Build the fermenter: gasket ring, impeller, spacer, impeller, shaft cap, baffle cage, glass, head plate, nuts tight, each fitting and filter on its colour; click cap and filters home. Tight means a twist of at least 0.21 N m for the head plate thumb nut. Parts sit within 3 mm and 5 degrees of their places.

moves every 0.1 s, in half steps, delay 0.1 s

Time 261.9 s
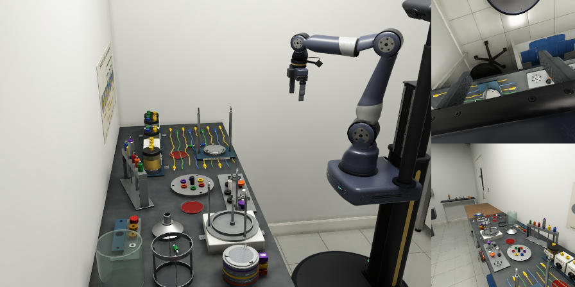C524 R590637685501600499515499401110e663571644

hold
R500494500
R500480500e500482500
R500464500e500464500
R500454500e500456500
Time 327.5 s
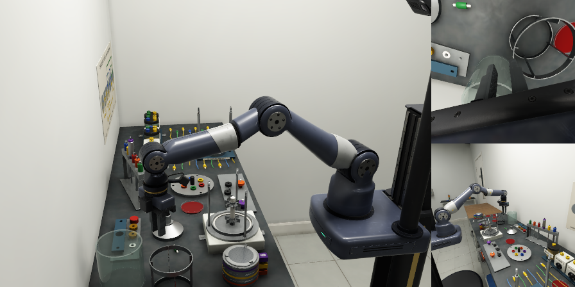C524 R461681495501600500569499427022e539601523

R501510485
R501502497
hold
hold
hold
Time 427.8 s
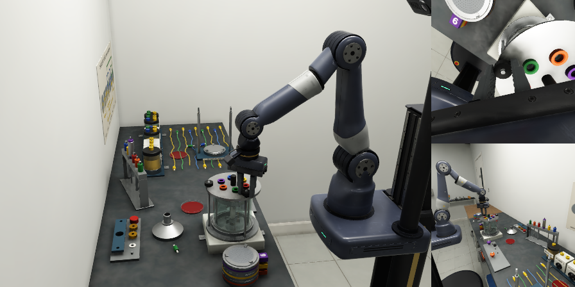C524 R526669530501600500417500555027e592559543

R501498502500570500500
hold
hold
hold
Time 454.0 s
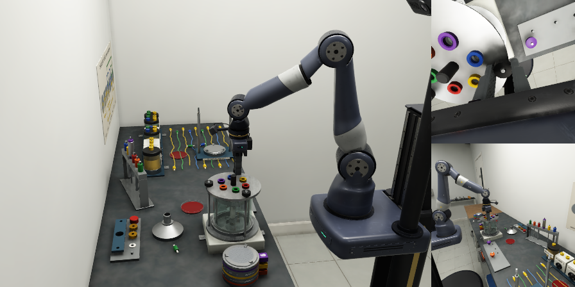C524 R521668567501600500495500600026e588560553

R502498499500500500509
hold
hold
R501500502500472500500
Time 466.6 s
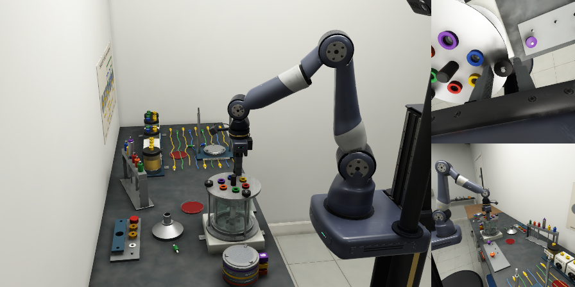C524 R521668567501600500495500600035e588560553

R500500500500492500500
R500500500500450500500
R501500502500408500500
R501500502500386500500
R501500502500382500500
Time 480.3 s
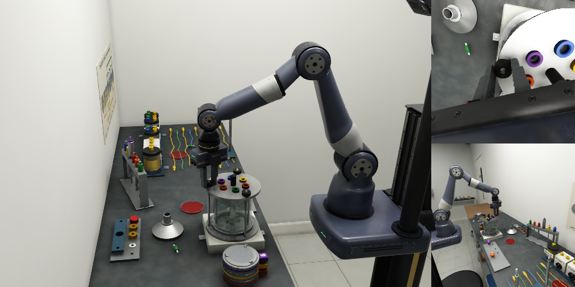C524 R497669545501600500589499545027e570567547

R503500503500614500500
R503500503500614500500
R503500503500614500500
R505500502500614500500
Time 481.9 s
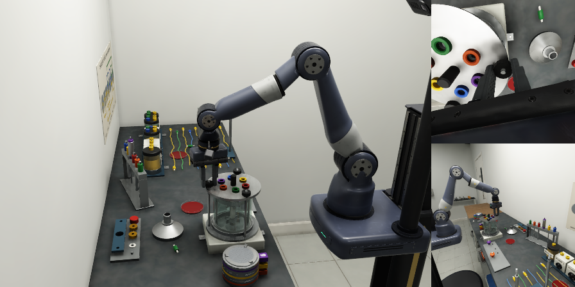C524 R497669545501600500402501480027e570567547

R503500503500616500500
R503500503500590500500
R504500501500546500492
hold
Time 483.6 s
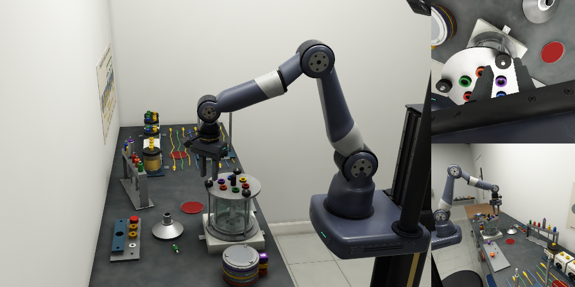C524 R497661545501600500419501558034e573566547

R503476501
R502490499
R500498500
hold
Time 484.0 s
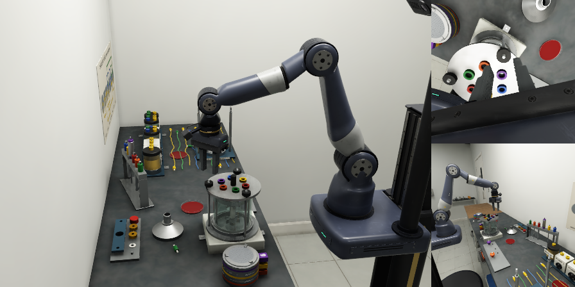C524 R497656545501600500419501558034e575565547

hold
B500498500
B500491500
B500481500
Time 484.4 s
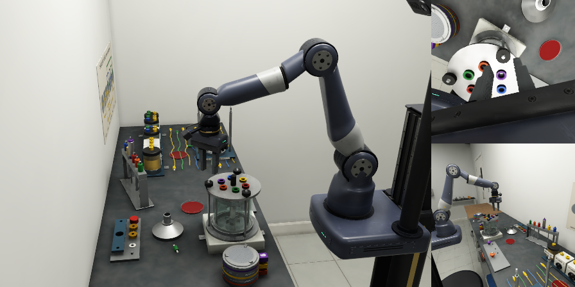C524 R497657546501600500419501558034e575565547

B499470500
B499461500
B499454499
B499448499
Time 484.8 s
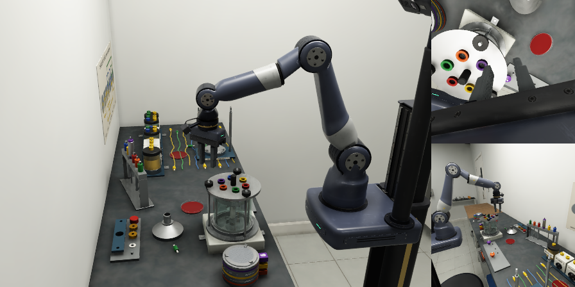C524 R495657560501600500419501558034e573565559

R503498501 B498441500
B498436500
B499432499
B499432499
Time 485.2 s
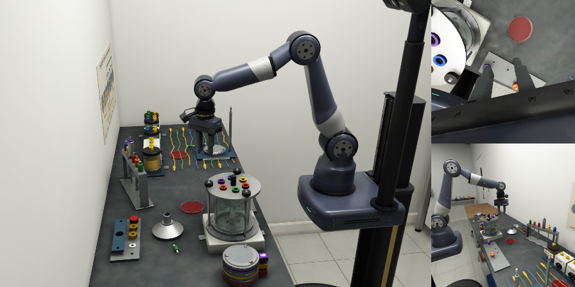C524 R493656586501600500419501559034e571565584

B499432500
B498434500
B498436499
B499441499
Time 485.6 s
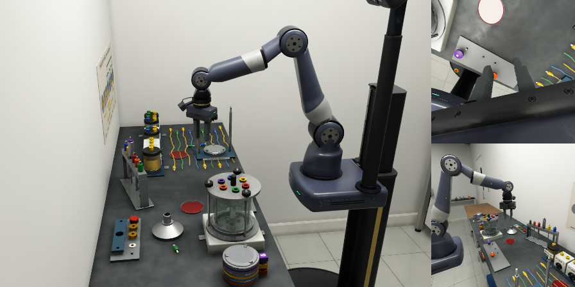C524 R489657615501600500419501559034e568565613

B499447500
B499454500
B499462500
B500471500
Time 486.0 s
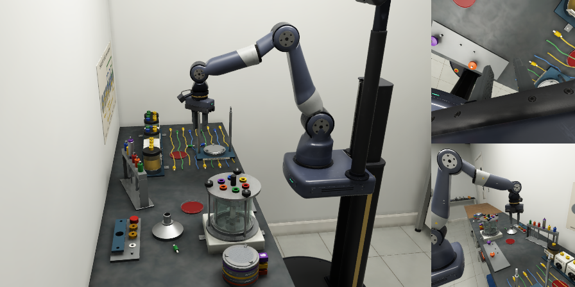C524 R487656638501600500419501559034e565565636

B500481500
B500491499
hold
hold
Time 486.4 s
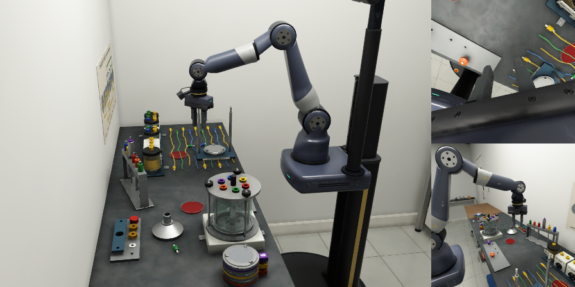C524 R486656645501600500419501559034e564565646

hold
hold
R496488499502486499496
R487476492504468499500
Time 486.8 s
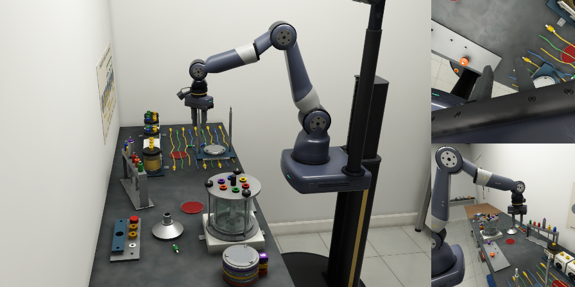C524 R486656644501600500419501558034e564565645

R467474478508444497500
R448478467509426497500
R437486461510418499500
R435492459511416500500
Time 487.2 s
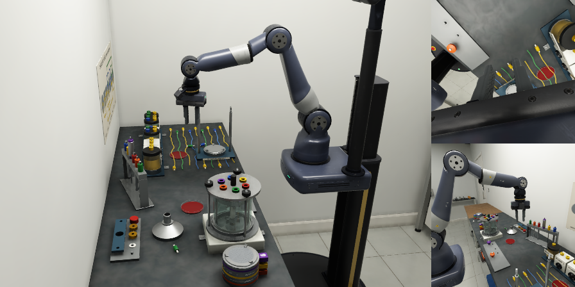C524 R477651639502600506401501517030e559567643

R432498458511416502500
R432502458511416502500
R433506460510418505500
R435508459509420507500
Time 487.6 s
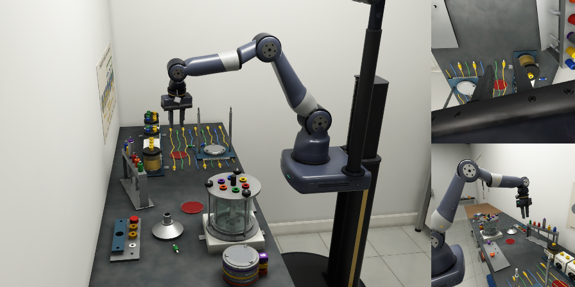C524 R462652630494599513411501455030e549574637

R435508459507420508500
R435510459507420508500
R437512459506420511500
R438512456504422511500
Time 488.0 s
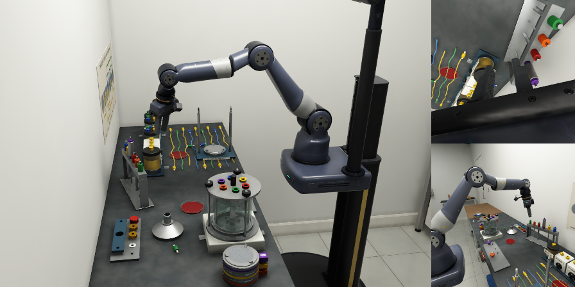C524 R447654621481598511452501412030e541581633

R441512459501424510500
R443516459501424510500
R446520462500426511500
R451524464498432511500
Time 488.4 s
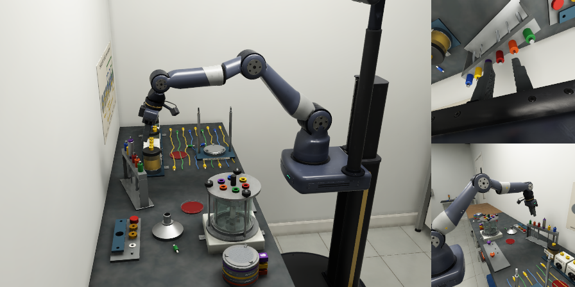C524 R433659610471596496513500401030e533591630

R465522474497446510500
R481518483498464505500
R494508494499482503500
hold
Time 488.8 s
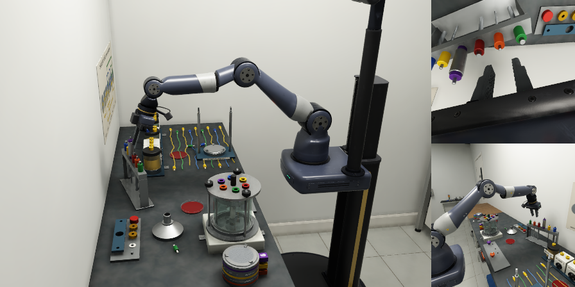C524 R427663606469594486541500409030e529596631

hold
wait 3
R504498501
hold
hold
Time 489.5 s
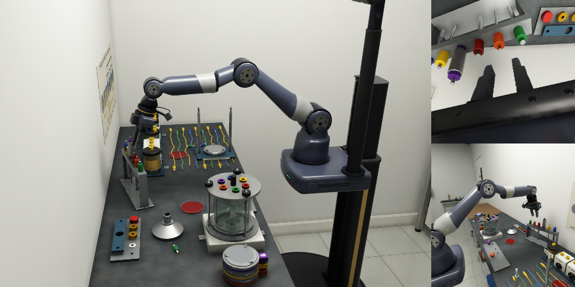C524 R427663606469594486541500409030e528596631

hold
R501516504
R499534504
R499546504502500499500
R501548502
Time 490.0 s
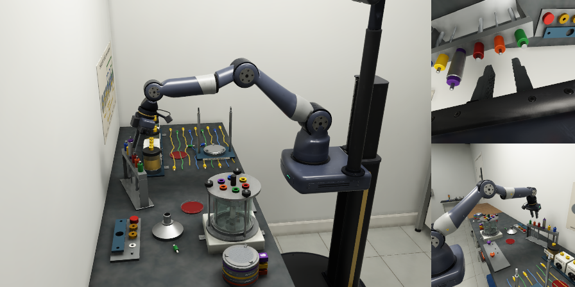C524 R427667606469594486541500409030e528597631

R503546501
R503542501
R503538501
R501530502
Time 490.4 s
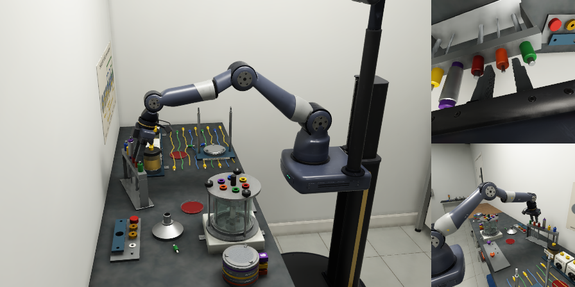C524 R427677606470594487541500409030e526600630

R503516501
hold
R503498501
R501498502500500500492
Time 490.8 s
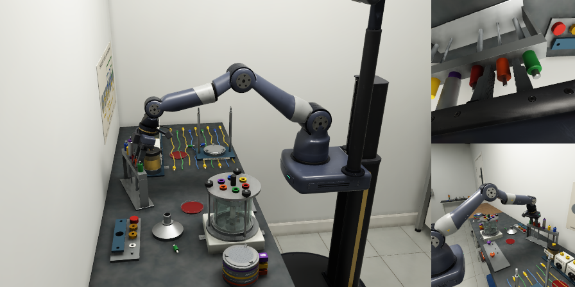C524 R427681606469594487541500409030e525601630

hold
R503498501500500500492
R503498501500500500492
hold
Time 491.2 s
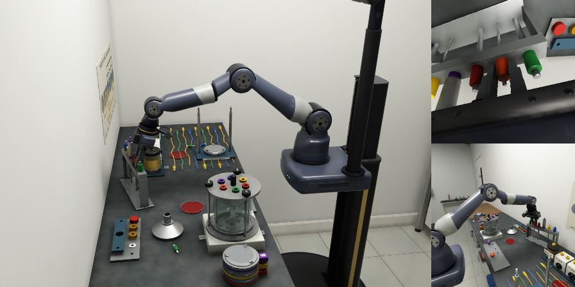C524 R427681606470594487541500409019e525601630

R501498502498500501492
hold
hold
R503498501
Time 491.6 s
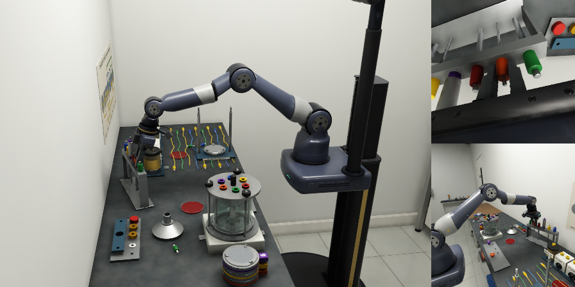C524 R427681606469594486541500409019e525601630

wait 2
R503480501
R503462501
R503442501
R503434501
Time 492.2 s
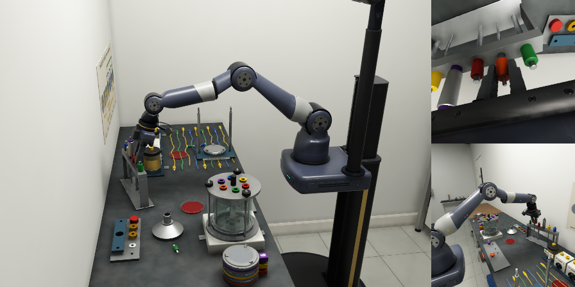C524 R427676606470594486541500409019e526600630

R501426502
R503428501
R503426503
R503428503
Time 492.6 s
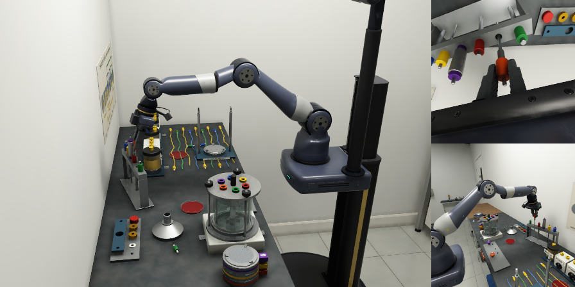C524 R427661606469594486541500409019e528597631

R501428502
R503428501
R509420497
R521416486500502500500
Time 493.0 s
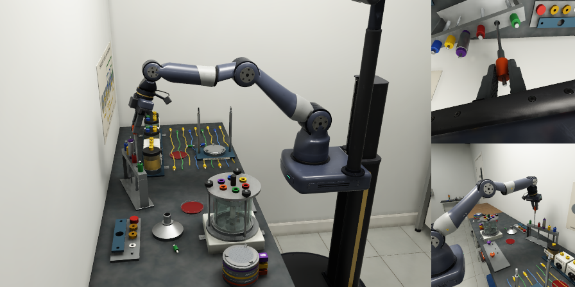C524 R427645606469594486541500409019e529596631

R542422468500504500500
R564438452500504500500
R577452443500504500500
R582464439500504500500
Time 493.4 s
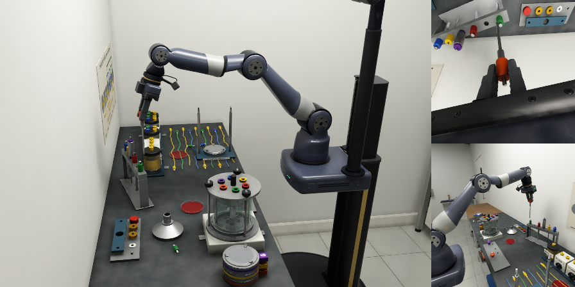C524 R437630598469594487539500408019e535589628

R584472437500504500500
R586476436500504500500
R586482436500504500500
R586484436499504498500
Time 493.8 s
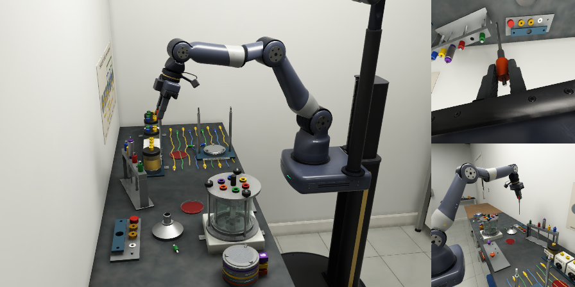C524 R455625584468594488536501407019e550576625

R587486435499504498500
R586488436498504501500
R585492434498504501500
R586494436499504498500
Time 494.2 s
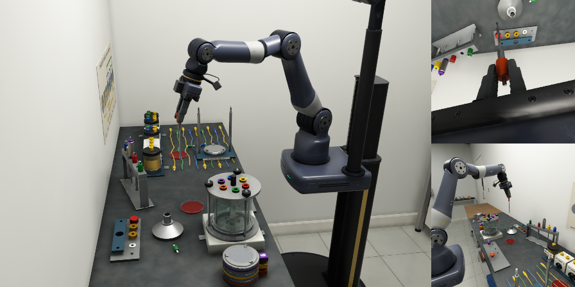C524 R473622569468594489533500406019e563569622

R586496436499504498500
R584498437500504500500
R586502436500504500500
R584506437499504498500
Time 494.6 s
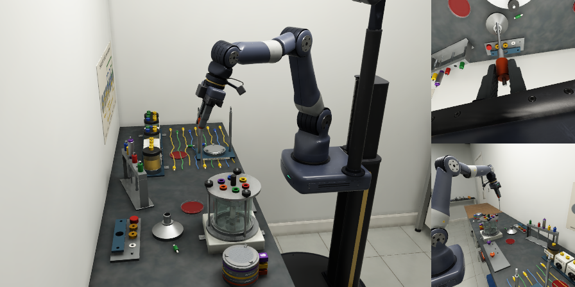C524 R491622554467594491530501404019e572566619

R581512440497504499500
R571520448498504501500
R544528468
R518532490
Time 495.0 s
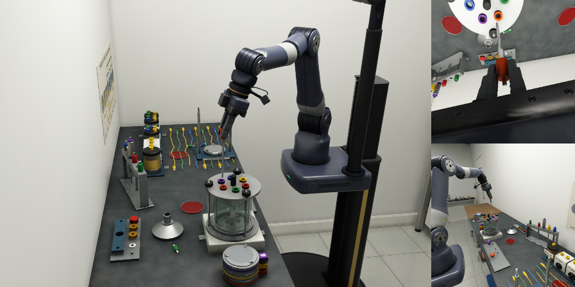C524 R507626542467594491527500404019e578565615

R503522501499500498500
hold
hold
hold
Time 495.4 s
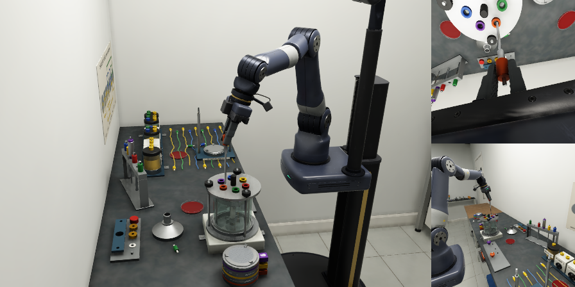C524 R508630541467594491527500404019e578566614

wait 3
R499498504
hold
hold
R501498502
R501500502
R497506503
R492514503500502500500
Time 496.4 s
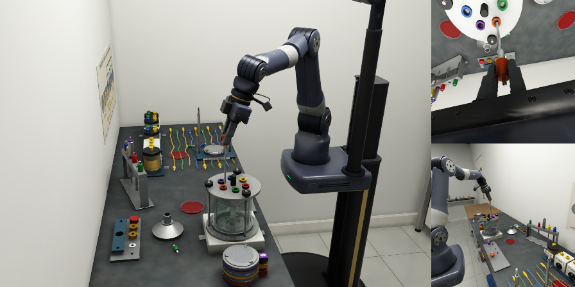C524 R507630541467594491527500404019e578566614

R494520502
R499526503
R501534504
R501544504
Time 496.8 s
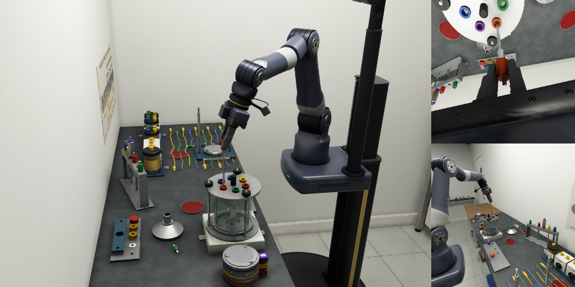C524 R506634541467594491526500403019e577566613

R503560501
R503572501
R501578502
R501576502
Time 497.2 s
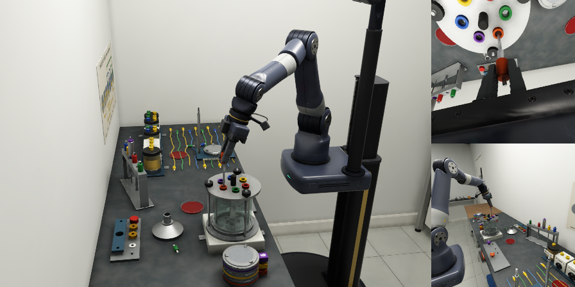C524 R507647541467594491526500403019e576568611

R501570502
R503560501
R503542501
R503524501
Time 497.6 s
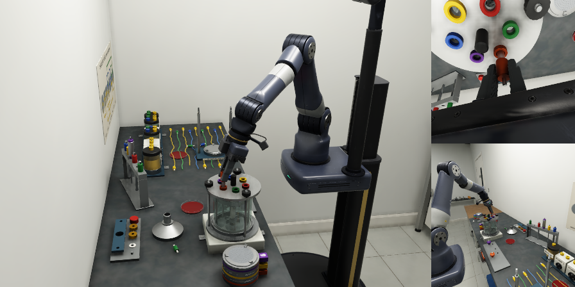C524 R506663541467594491526500403019e573571607

R501508502
hold
hold
R503498501500500500511
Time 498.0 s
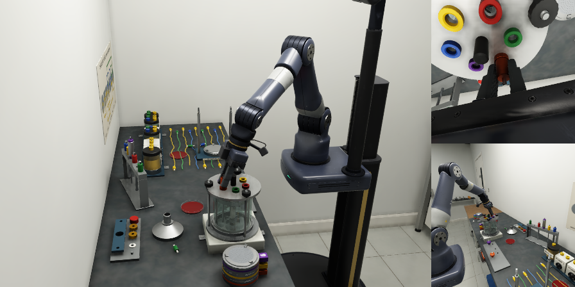C524 R506666541467594491526500403019e572571606

hold
hold
hold
hold
hold
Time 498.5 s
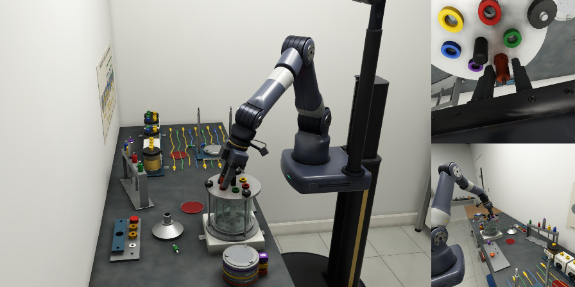C524 R507666541467594492526500403030e572571606

R499482504
R499460504
R501430504
R496414508500502500500
R470426530501508502500
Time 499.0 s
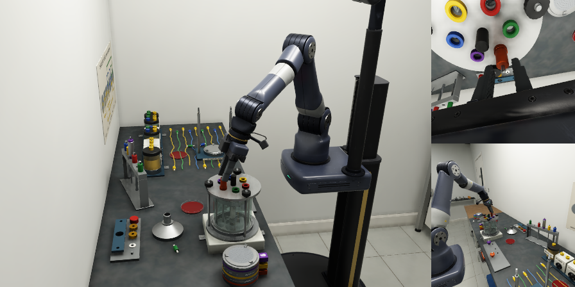C524 R506658541467594492526500403030e574569609

R443448554499516504500
R426470566499520504500
R420482573499520504500
R420492573499520504500
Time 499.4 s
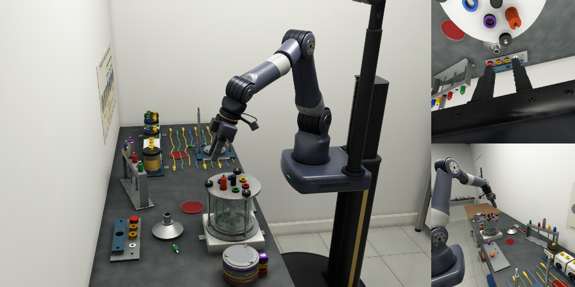C524 R496646551464593495516500401030e573568614

R420494573499520504500
R420496573499520504500
R420500575501520504500
R420502575501520504500
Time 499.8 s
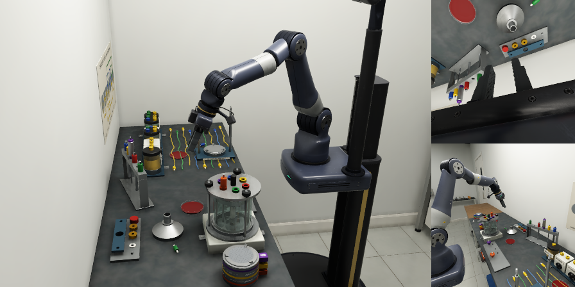C524 R478645566462592500501500400030e566569617

R420502575500520506500
R422504574500520506500
R421506572501520504500
R421508572501520504500
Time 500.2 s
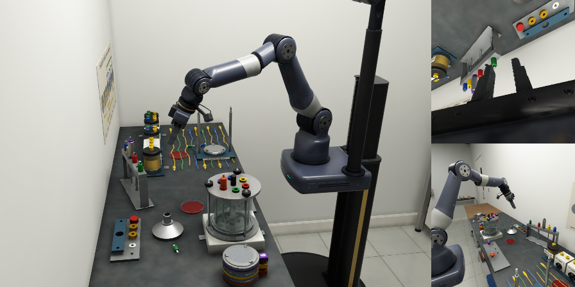C524 R461646582459591506486500401030e557573620

R422510574501520504500
R422512574502520506500
R421516572502518506500
R423520571500518506500
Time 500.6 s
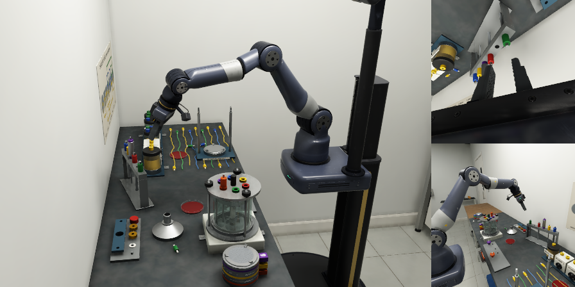C524 R443649598459590513471501404030e545581622

R426526573501520504500
R432536566501520504500
R441546557502518506500
R466546535501512504500
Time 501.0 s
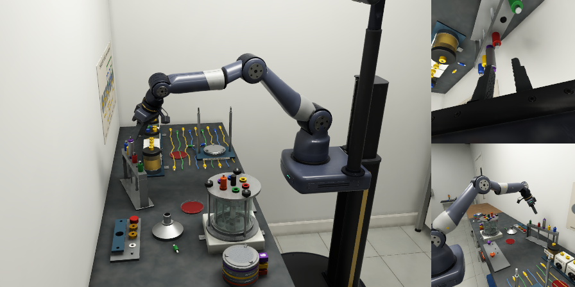C524 R427655612459589520458501409030e533593625

R489538512
R501520502
hold
hold
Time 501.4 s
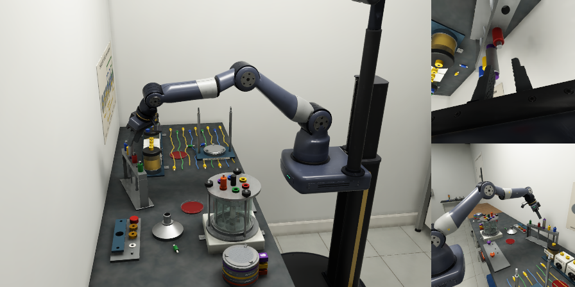C524 R423663617459588523453501412030e528599625

hold
hold
hold
R504498499
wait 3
